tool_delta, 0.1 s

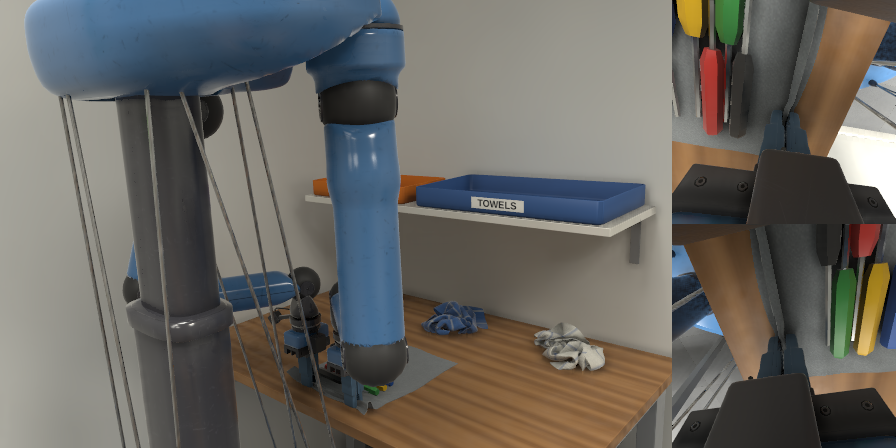R 3 609 1134, 0 100 0, 70 0 71, 7. L -92 609 1234, 0 100 0, -70 0 -71, 6. Camera 623, -1 20 98, 100 5 0

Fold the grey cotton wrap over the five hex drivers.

R500504502500500500499 L500496503500500500499
